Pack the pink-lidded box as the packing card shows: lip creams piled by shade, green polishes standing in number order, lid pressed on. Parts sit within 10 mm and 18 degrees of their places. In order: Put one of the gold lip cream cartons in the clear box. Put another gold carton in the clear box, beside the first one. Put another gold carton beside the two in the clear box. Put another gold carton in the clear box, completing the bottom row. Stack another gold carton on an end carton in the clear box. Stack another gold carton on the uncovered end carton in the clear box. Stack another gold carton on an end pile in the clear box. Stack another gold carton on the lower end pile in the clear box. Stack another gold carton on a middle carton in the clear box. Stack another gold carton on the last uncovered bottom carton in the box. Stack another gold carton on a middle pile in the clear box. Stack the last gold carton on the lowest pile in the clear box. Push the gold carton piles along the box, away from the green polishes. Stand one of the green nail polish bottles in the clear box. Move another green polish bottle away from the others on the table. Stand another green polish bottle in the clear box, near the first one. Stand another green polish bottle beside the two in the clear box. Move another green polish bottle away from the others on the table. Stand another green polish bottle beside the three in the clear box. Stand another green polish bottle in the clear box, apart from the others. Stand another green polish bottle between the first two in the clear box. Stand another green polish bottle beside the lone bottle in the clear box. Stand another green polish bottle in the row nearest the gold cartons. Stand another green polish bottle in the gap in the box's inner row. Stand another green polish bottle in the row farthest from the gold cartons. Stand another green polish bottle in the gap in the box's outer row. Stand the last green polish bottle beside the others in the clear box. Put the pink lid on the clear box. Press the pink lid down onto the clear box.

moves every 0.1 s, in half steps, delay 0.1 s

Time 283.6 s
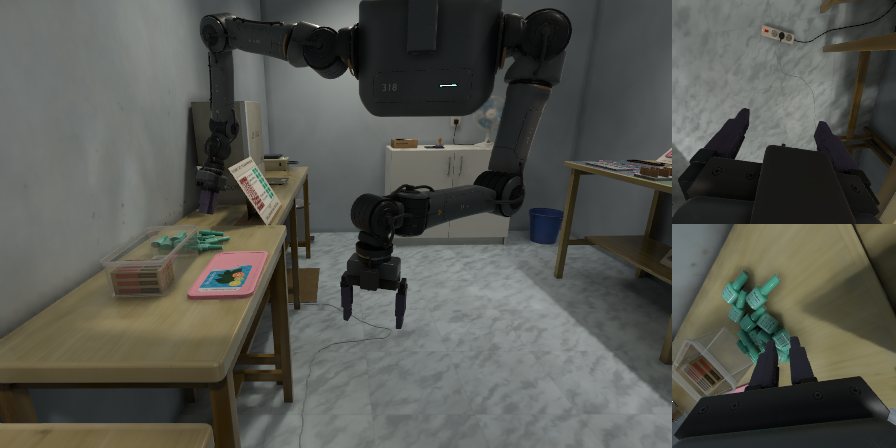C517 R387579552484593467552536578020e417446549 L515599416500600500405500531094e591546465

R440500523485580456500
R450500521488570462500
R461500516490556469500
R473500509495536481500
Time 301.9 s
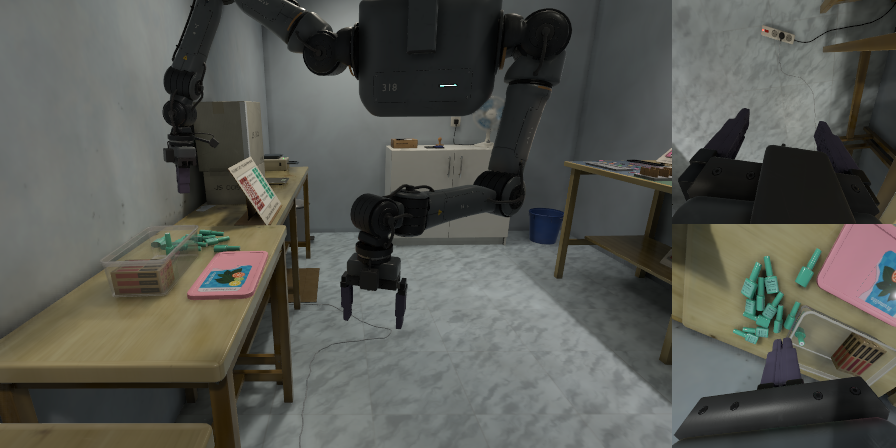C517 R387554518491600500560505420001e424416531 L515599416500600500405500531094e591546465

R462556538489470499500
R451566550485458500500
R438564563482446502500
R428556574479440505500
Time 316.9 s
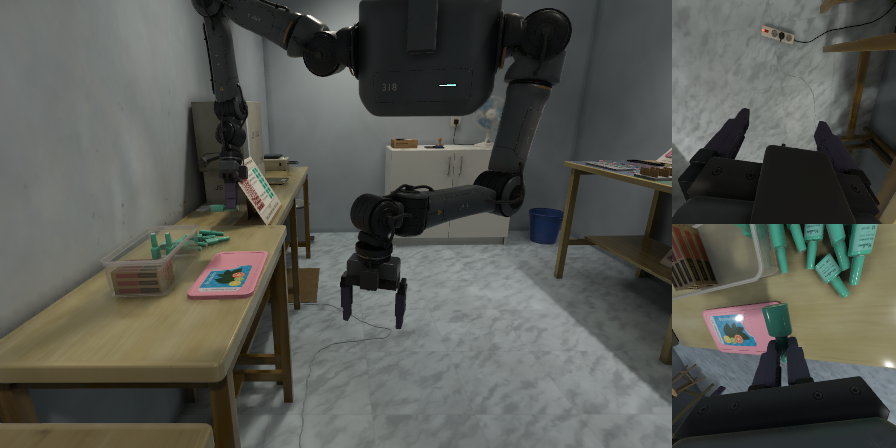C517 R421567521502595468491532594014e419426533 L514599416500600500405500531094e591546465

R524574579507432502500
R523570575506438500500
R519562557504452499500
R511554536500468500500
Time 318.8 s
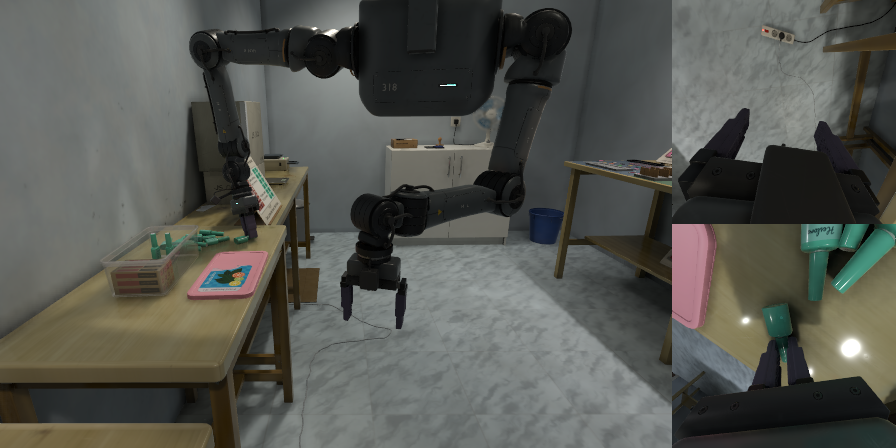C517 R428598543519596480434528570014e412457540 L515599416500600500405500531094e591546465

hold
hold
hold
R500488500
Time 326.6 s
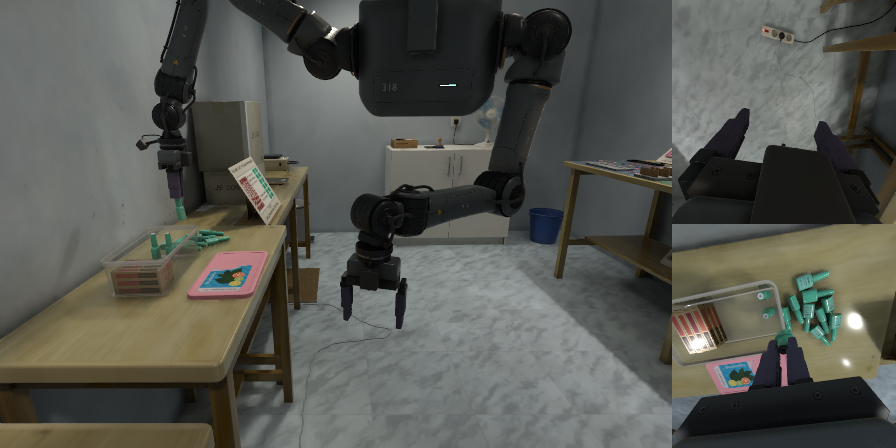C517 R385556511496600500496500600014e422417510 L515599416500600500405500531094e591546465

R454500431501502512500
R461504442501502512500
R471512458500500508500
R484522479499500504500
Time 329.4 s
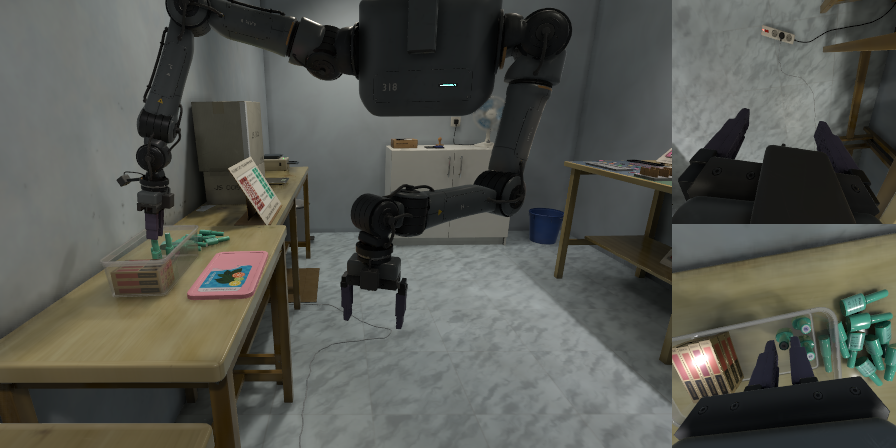C517 R374578494485599501498499600020e412441504 L515599416500600500405500531094e591546465

R518428537493502489500e525432527
R538466577485504481500e513460552
R554500606480504476500e499492570
R559514613477502475500e492516574
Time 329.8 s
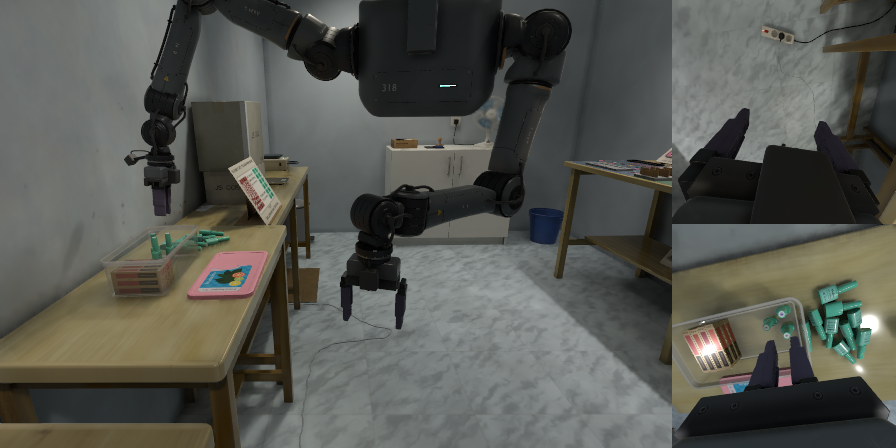C517 R379566505494600493500507600020e416428510 L514599416500600500405500531094e591547465

R558518607477502473500e490530568
R556522606479504472500
R553530604479504474500
R552538598480504476500
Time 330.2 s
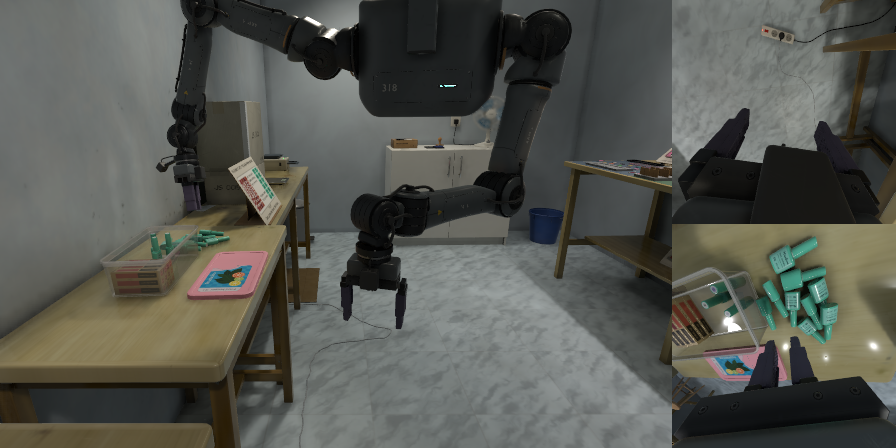C517 R391571529514596476505523597020e414433525 L514599416500600500405500531094e591547465

R546538585484502479500
R535530565487502483500
R521520542491502488500
R512512524
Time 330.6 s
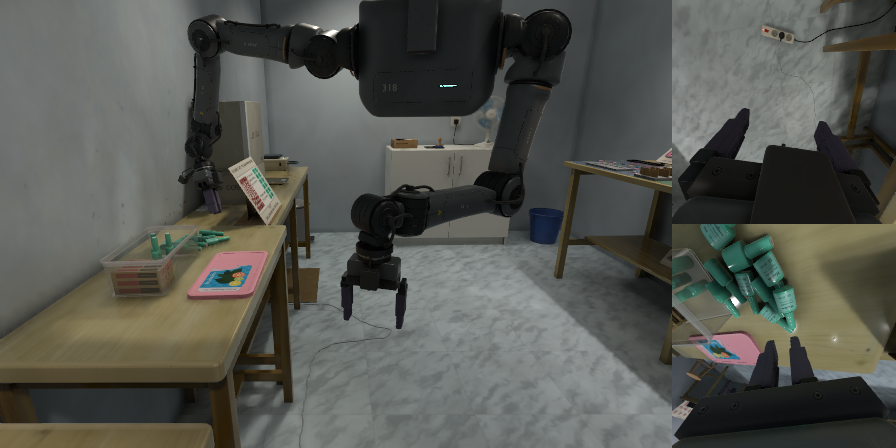C517 R401578546527590465511533594020e412449538 L515599416500600500405500531094e591547465

R504504509498500499500
hold
hold
hold
hold
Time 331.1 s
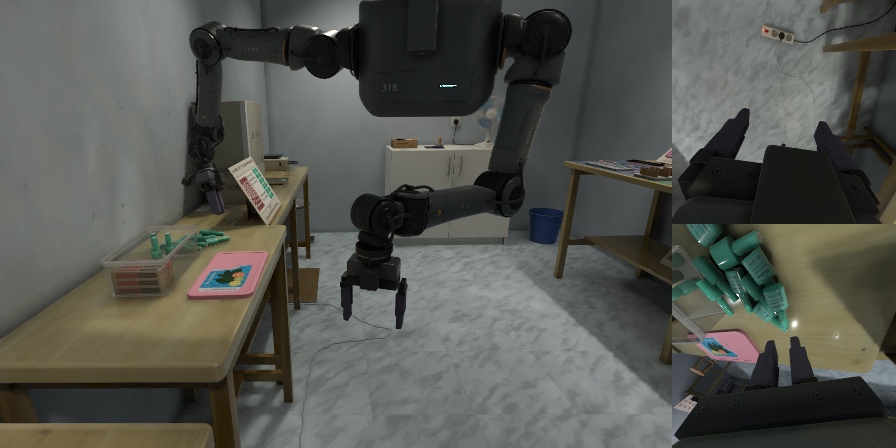C517 R401579548528589464512534593020e412453540 L515599416500600500405500531094e591547465

hold
R500498498505498503500
R501496496512498507500
R500492492515496511500
R501492489517494510500
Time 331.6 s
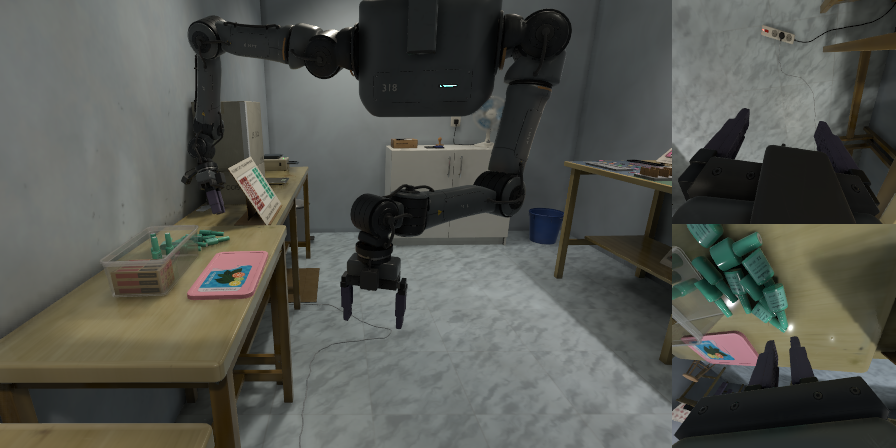C517 R402578547525592469510529595020e412450538 L515599416500600500405500531094e591547465

R502492491517494510500
R502492491515496509500
R501494496509498504500
R501498498504498501500
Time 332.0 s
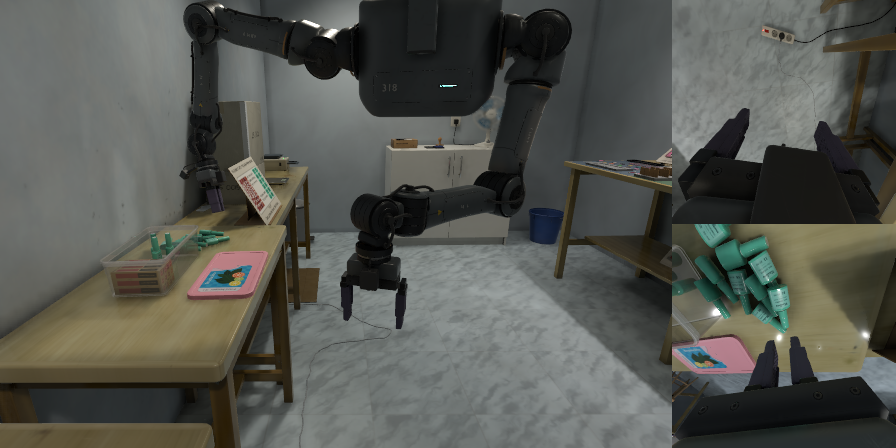C517 R402576545520596480505519598020e413442532 L515599416500600500405500531094e591547465

hold
hold
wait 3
R500512498506502500500
R501524496513502501500
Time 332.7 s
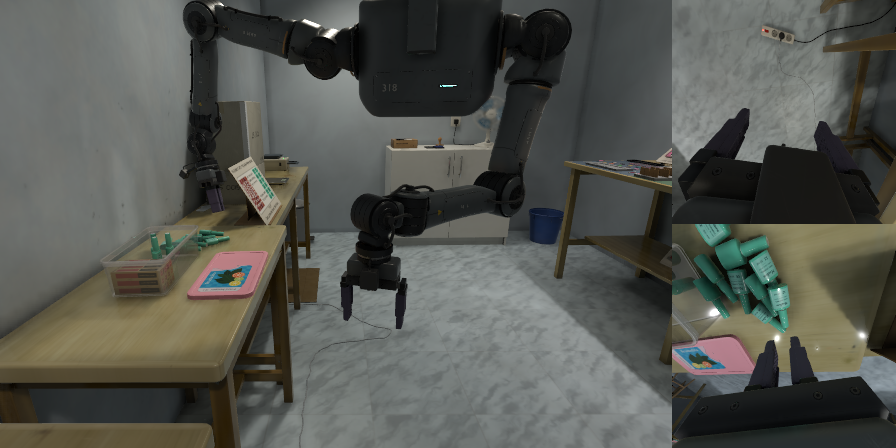C517 R402576545520596482504518598020e413441531 L515599416500600500405500531094e591547465

R504538491518502499500
R505550488522502498500
R506548492518500499500
R505540497511500501500
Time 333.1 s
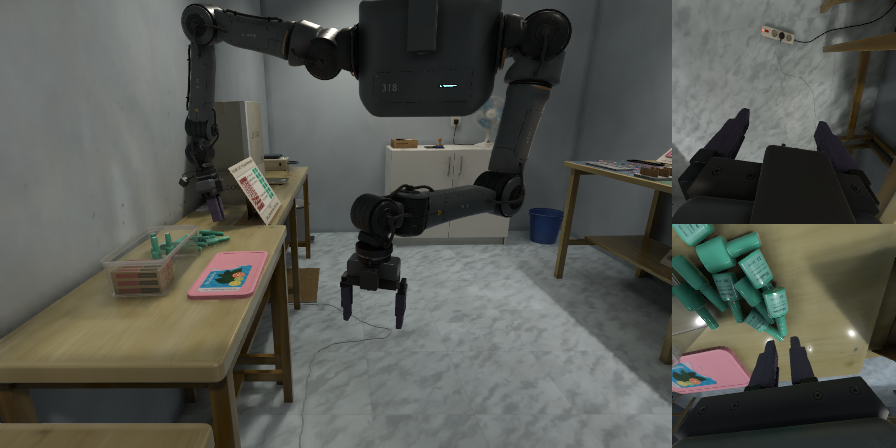C517 R403585544520598494506505600020e411444530 L515599416500600500405500531094e591547465

R506536499504500501500
R506534499502500500500
R504524499
R502514500
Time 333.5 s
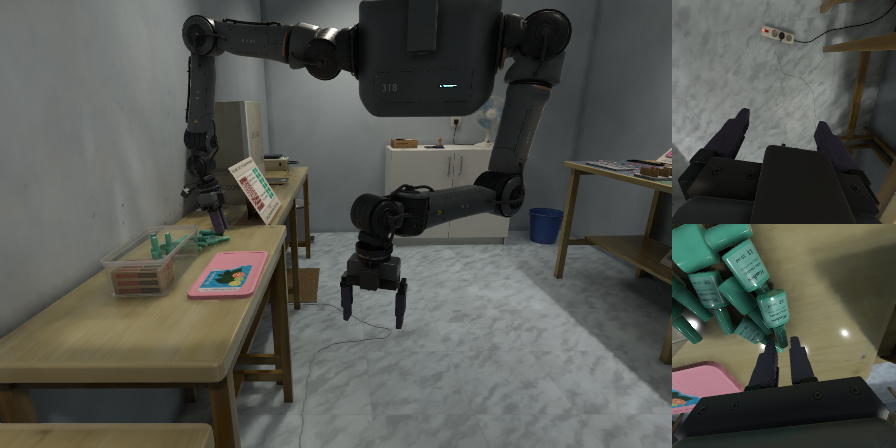C517 R404593543520598499506500600020e410451532 L515599416500600500405500531094e591547465

R500506500
hold
hold
R500500500500500500496
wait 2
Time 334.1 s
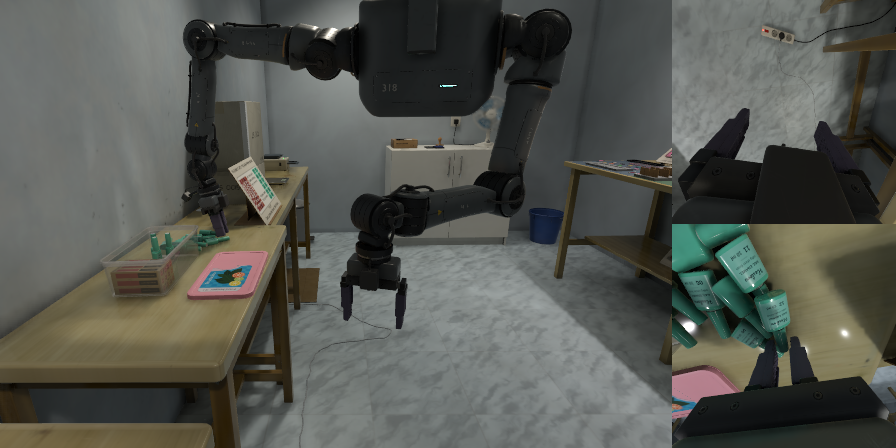C517 R404595543520598499506500600020e410453533 L515599416500600500405500531094e591547465

hold
hold
R500500500500500500496
hold
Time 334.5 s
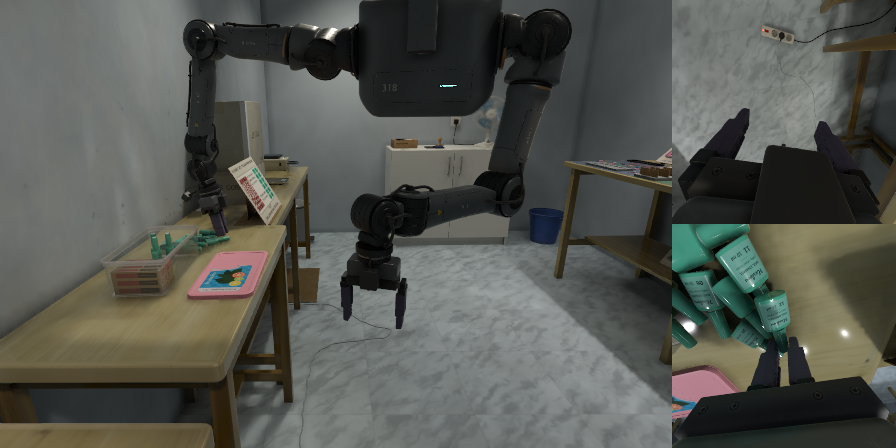C517 R404595543520598499506500600014e410453533 L515599416500600500405500531094e591547465

R500500500500500500496
hold
R500500500500500500496
R500498500
R500482500
R500464500
R499440504504500499500
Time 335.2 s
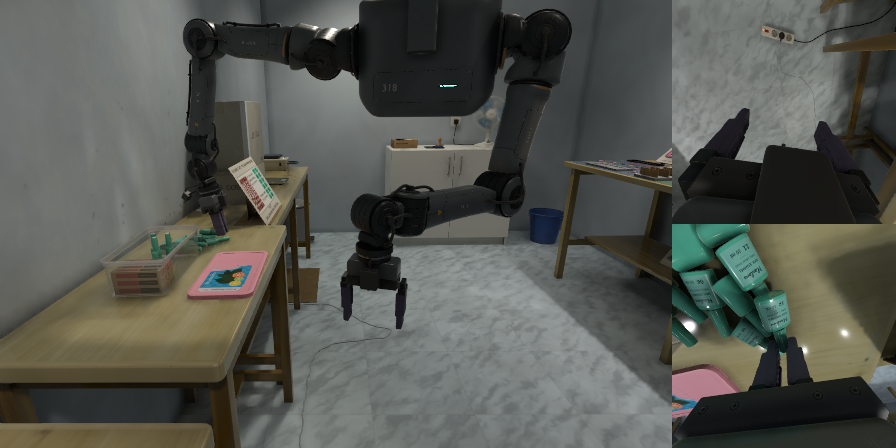C517 R405593543520598499506500600014e410451532 L515599416500600500405500531094e591547465

R501428512510500498500
R501458527521500493500e502470467
R502502541531502490500
R503528538531502492500
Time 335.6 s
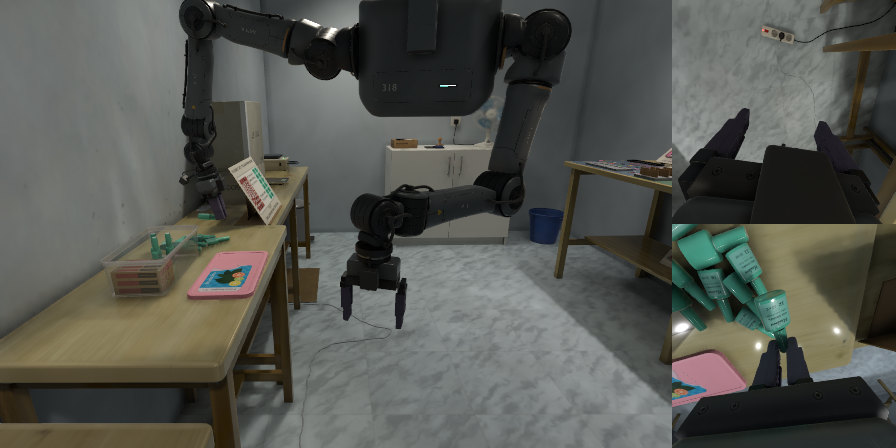C517 R404582546522597507505491599014e412441526 L514599416500600500405500531094e591546465

R503536528525500494500
R501540518516500496500
R498540509
R499540504502500500500
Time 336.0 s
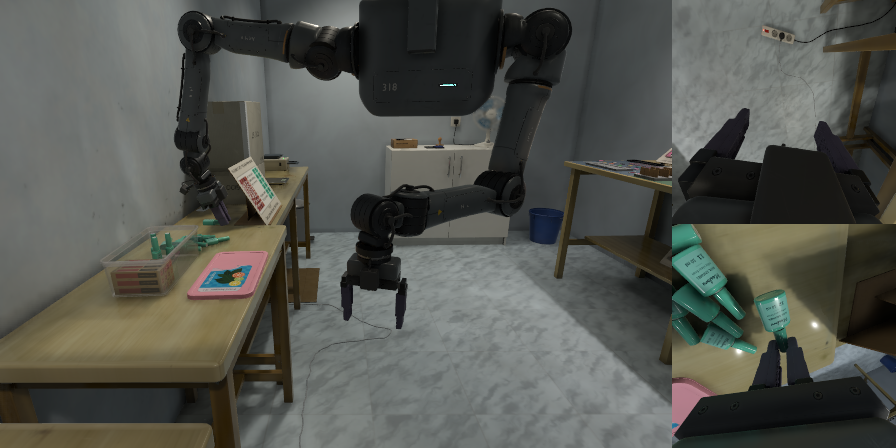C517 R405589553527593524506473596014e410451527 L515599416500600500405500531094e591546465

R500536502
R500526498
R500514498
R498506500
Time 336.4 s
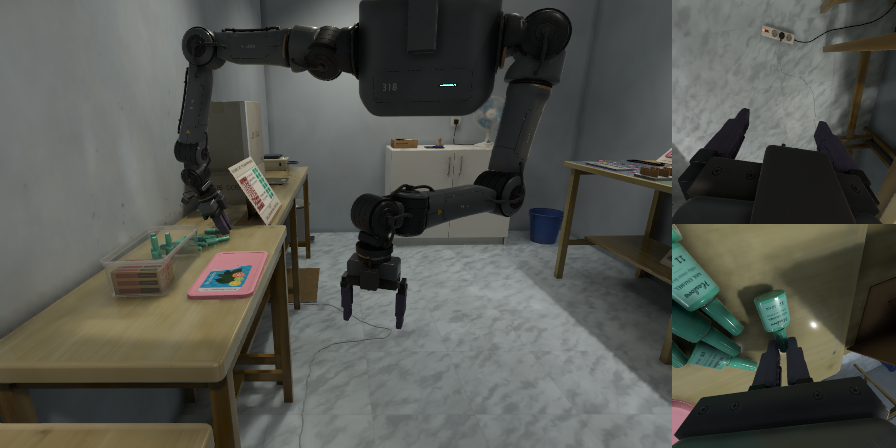C517 R405597553528593525506472596014e409458532 L515599416500600500405500531094e591546465

hold
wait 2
R500500500500500500514
hold
hold
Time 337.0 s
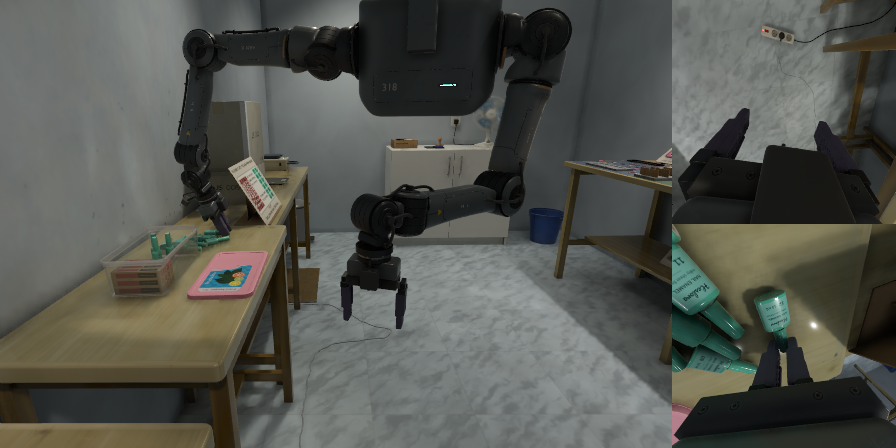C517 R405597553528593525505472596014e410459532 L515599416500600500405500531094e591546465

hold
hold
hold
R500488500
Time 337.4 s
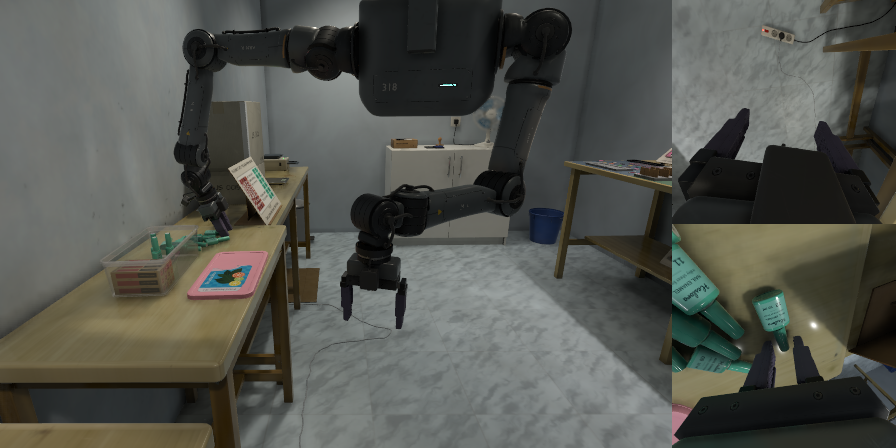C517 R405597553528593525505472596028e410459532 L515599416500600500405500531094e591546465

R500468500
R501452496500514508500
R504442491501538520500
R508446490502562531500
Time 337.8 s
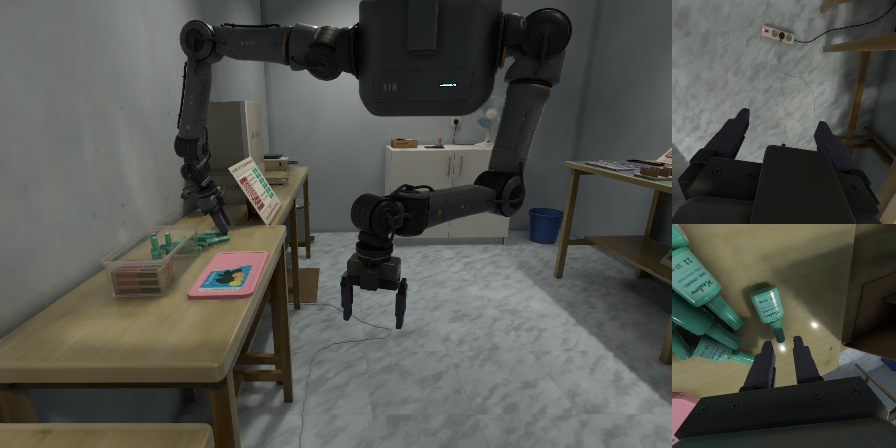C517 R405593553527593525507472596028e410452528 L515599416500600500405500531094e591546465

R509464487499584537500
R511480487495598538500
R511486485489604538500
R510490483484604533500e509484520
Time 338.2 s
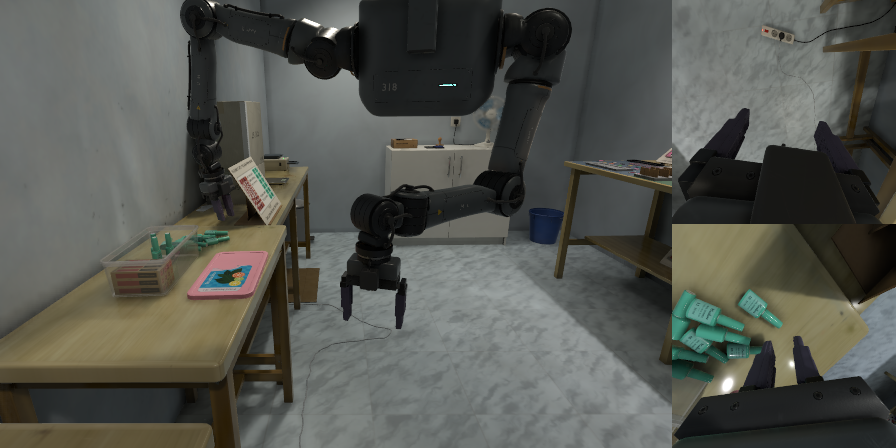C517 R407582550511599512568484571028e412440529 L515599416500600500405500531094e591546465

R511494485478604528500
R511496485473604525500
R511496485468602520500
R511496485465600515500
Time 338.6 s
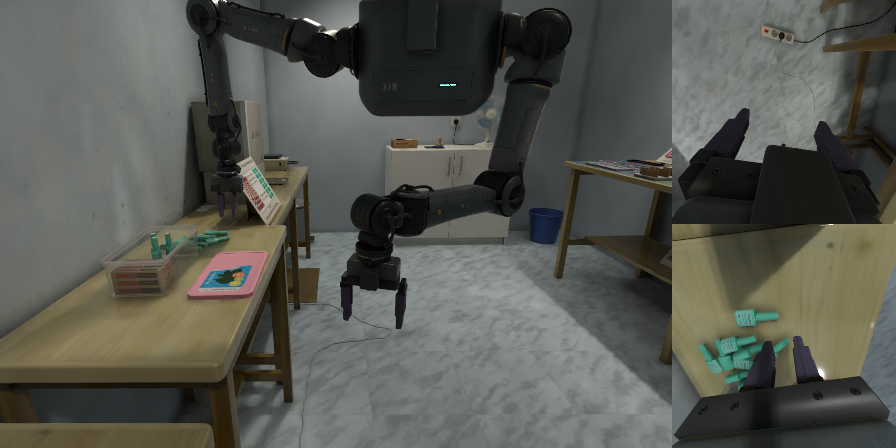C517 R409581546490599495600510500028e414437535 L514599416500600500405500531094e591546465

R511496485460596512500
R509496485463582509500
R508498490468562504500
R502498493476540504500
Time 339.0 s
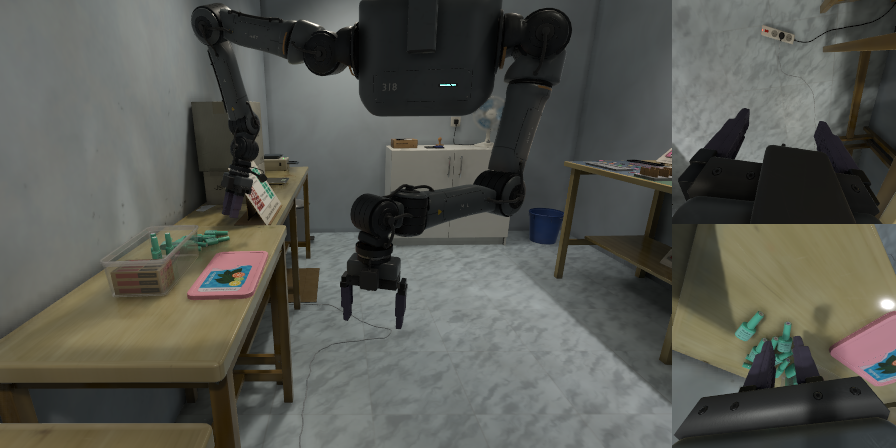C517 R411580543472594482573508432028e415442541 L515599416500600500405500531094e591546465

R501500498488522501500
R502500500496510499500
R500500498498502500500
hold
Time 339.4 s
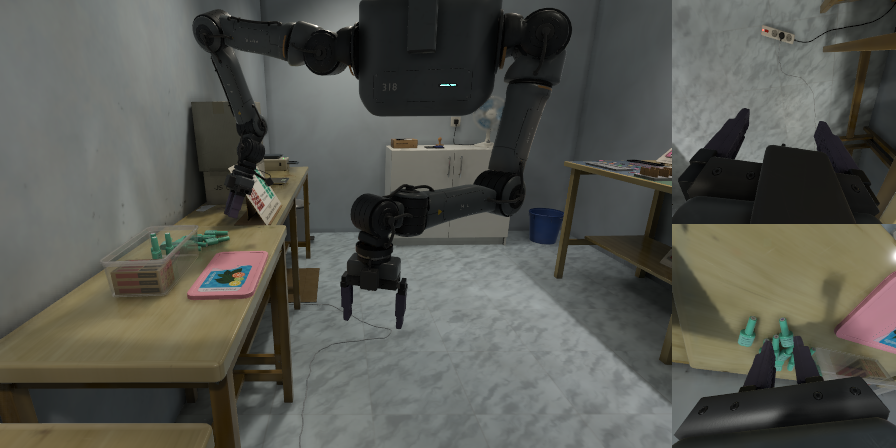C517 R412579542467592477557500418028e414445542 L515599416500600500405500531094e591546465

hold
hold
hold
R498510499500500500496
R497520497
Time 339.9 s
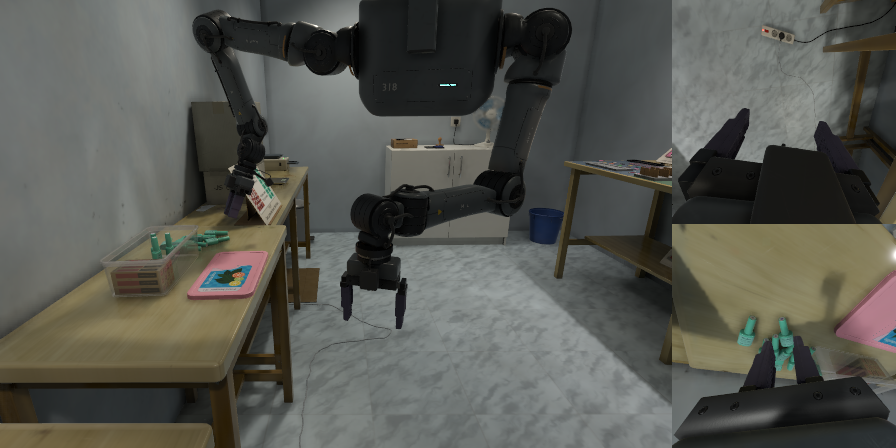C517 R412580542467591477557500418028e414445542 L515599416500600500405500531094e591546465

R495526497
R495528497
R495530497
R495530495500500500496
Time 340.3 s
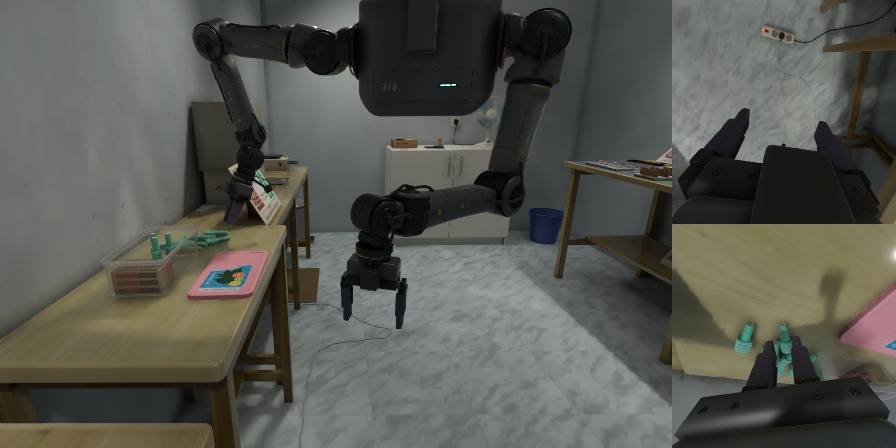C517 R410586542467591477557500418024e413450543 L515599416500600500405500531094e591546465

R493530496
R492532494
R490532492
R490532492
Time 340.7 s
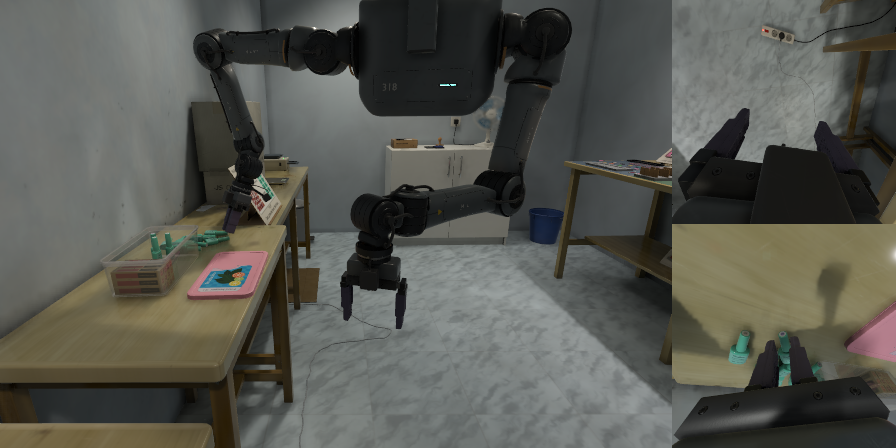C517 R409593540467591477557500418020e413457544 L515599416500600500405500531094e591546465

R490526494
R493516496
hold
R500502500
